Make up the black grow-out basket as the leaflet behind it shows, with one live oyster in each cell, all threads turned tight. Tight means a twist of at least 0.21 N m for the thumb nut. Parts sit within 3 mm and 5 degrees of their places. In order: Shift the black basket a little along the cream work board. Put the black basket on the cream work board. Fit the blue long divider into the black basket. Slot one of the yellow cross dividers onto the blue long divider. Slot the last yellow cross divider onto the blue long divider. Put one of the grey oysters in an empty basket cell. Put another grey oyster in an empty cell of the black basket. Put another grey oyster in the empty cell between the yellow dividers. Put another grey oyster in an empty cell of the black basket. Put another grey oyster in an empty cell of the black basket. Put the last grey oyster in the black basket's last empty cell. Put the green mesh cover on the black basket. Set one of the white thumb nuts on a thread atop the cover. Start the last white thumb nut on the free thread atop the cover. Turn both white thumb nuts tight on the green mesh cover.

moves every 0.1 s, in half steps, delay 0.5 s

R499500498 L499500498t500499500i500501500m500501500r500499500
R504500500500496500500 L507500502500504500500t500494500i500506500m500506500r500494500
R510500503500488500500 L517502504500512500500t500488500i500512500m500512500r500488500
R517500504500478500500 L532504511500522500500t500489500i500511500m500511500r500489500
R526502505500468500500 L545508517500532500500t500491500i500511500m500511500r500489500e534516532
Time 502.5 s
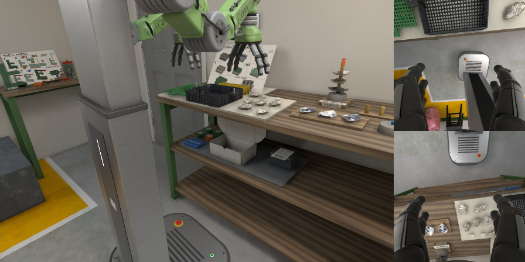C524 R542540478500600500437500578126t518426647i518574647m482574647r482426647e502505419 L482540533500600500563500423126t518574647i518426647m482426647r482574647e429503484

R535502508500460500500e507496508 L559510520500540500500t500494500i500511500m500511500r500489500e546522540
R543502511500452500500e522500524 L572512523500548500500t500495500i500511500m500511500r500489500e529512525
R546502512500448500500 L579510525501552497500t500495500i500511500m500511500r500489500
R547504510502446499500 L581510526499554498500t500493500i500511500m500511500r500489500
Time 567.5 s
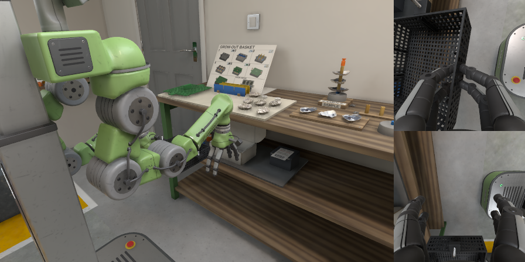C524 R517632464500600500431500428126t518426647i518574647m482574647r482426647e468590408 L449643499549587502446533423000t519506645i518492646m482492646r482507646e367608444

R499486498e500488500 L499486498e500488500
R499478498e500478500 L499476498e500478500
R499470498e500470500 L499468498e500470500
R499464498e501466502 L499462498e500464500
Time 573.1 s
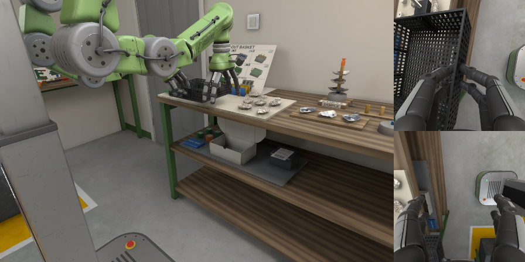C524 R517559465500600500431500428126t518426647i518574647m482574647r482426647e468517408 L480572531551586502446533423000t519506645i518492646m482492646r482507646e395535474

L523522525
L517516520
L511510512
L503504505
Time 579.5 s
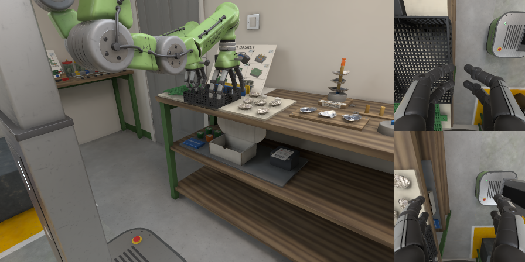C524 R523559471500600500431500428126t518426647i518574647m482574647r482426647e474517415 L493569543501600500431501428017t518516647i518483646m482483647r482516646e431516498

B555502499
B553502500
B550502500
B547502500
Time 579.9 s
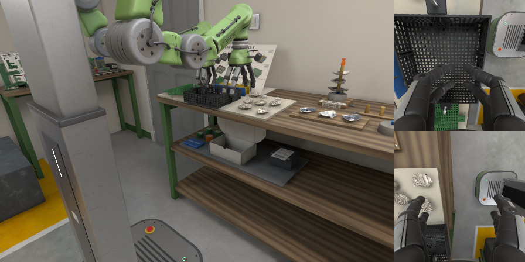C524 R538559488500600500431500428126t518426647i518574647m482574647r482426647e488517430 L509570560501600500431500428017t518516647i518483646m482483647r482516646e445516513

B542501500
B535501500
B529501500
B522501500
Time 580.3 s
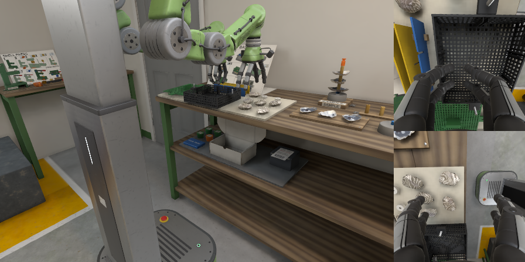C524 R554559506500600500431500428126t518426647i518574647m482574647r482426647e503517447 L525570578500600500431500428017t518516647i518483646m482483647r482516646e460516530

B514500500
hold
hold
hold
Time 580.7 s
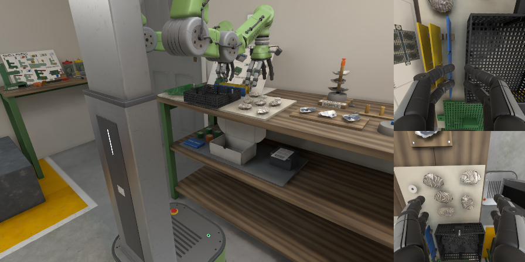C524 R565559517500600500431500428126t518426647i518574647m482574647r482426647e515517460 L535570589500600500431500428017t518516647i518483646m482483647r482516646e472516543

L500514500 B501500500
L505534507
L509546509
L507546507
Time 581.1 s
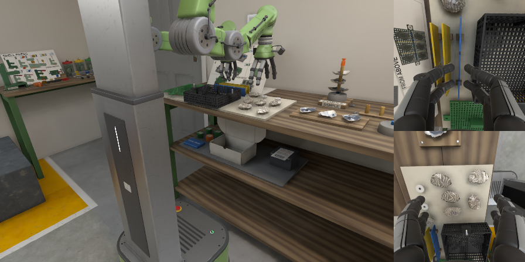C524 R569559522500600500431500428126t518426647i518574647m482574647r482426647e520517465 L539570594500600500431500428017t518516647i518483646m482483647r482516646e477516548

L501536502
L498522497
L496510498
hold
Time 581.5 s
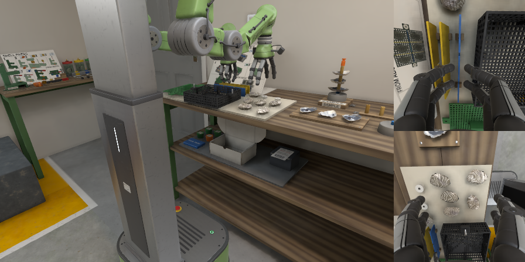C524 R569559522500600500431500428126t518426647i518574647m482574647r482426647e520517465 L540574594500600500431500428017t518516647i518483646m482483647r482516646e477517548

hold
hold
Li500500501
L498500497i500499501
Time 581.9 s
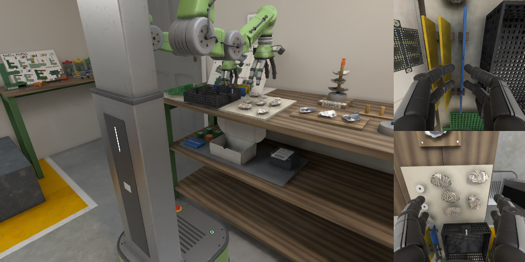C524 R569559522500600500431500428126t518426647i518574647m482574647r482426647e520517465 L541581595500600500431500428017t518516647i518483646m482484647r482516646e478519549

L494500495m500498500
L491500491
L491500491m500499500
L493500493
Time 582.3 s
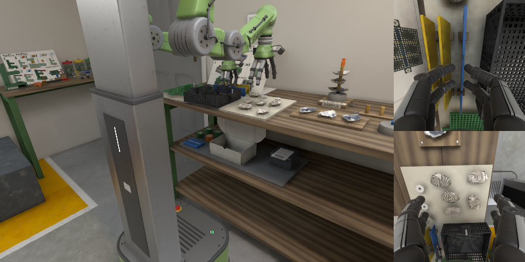C524 R569559522500600500431500428126t518426647i518574647m482574647r482426647e520517466 L541581595501600500431501428016t518516647i518485646m482485646r482516646e478520549

L495502496
hold
hold
hold
